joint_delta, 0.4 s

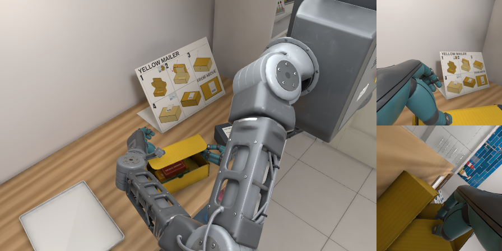R joints -10 19 -61 97 -134 -9 35, 296 126 984, 94 34 -1, -34 92 -22, 0, tips 15 37 124, 21 54 126, 4 50 126, -12 46 121. L joints -47 53 18 119 122 -34 -37, 358 288 1097, 6 -71 -70, -94 20 -28, 57, tips 15 -11 125, 21 -83 125, 4 -82 126, -13 -83 122. Torso joints 661. Base. Camera -186 700 1794, 51 -53 -68, -72 -69 -1

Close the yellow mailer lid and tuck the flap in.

R503502499500504508504499t507523491i499485494m501494497r501497499 L528506429478499477472499t500500500i500500500m500501500r500501500 B500500500
